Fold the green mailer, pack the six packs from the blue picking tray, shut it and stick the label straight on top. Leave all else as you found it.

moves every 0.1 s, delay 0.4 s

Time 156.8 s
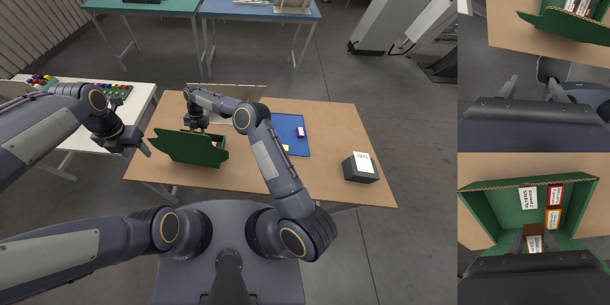C560 R459664362495594468599500483039e518587327 L423614311500600500600500499065e423533236 E500560

hold
R502499499
hold
hold
hold
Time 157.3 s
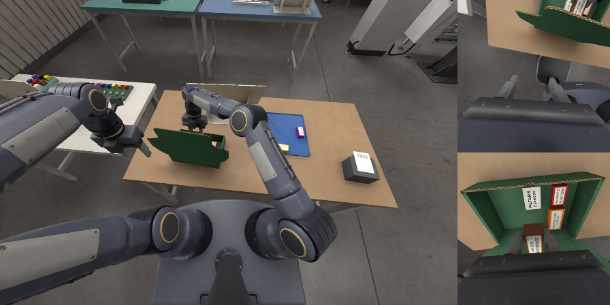C560 R458664363494594468598500482039e515589327 L423614311501600500600499499065e423533236 E500560

R501512494
R500526489e503508504
R499535487
R498535489
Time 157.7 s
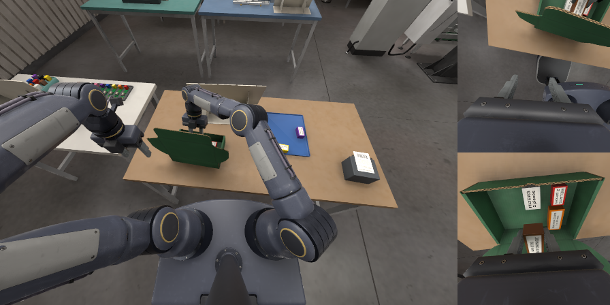C560 R459664363494594468598500482039e516589327 L423614311501600500600499499065e423533236 E500560

R500535492
R501534494
R501528497
R501522498500500500513
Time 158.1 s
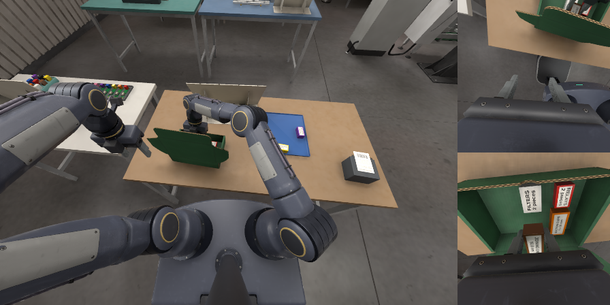C560 R458675359494594468598500482039e516591328 L423614311501600500600499499065e423533236 E500560

R500511499
hold
hold
R501499499
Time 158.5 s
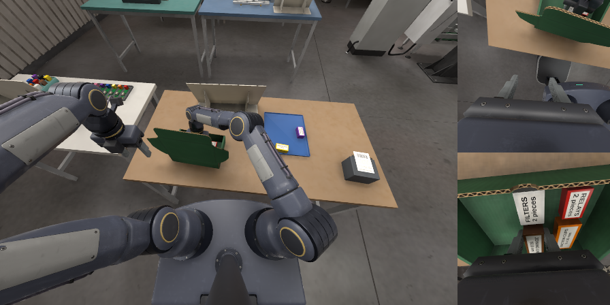C560 R458688357494594468598500482039e515598329 L423614311500600500600499499065e423533236 E500560

hold
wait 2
R501477501
R502454504
R503434511
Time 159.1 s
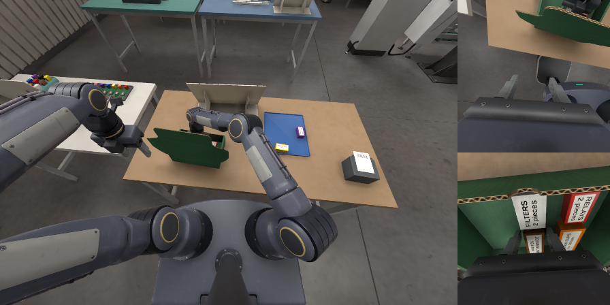C560 R458690357494594468598500482052e514601329 L423614311501600500600499499065e423533236 E500560

R509432514
R527437513
R549451505e544458501
R568475495
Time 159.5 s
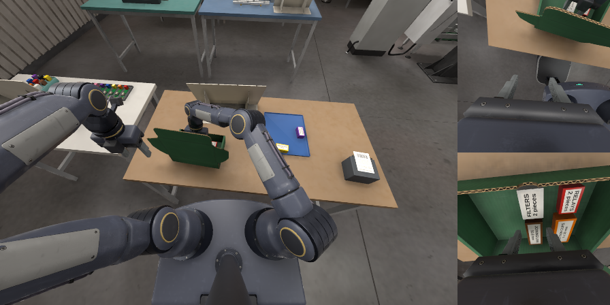C560 R458678359494594468598500482052e515595329 L423614311501600500600499499065e423533236 E500560

R577492487
R579502482
R580503481500503500500
R578504483500519500500
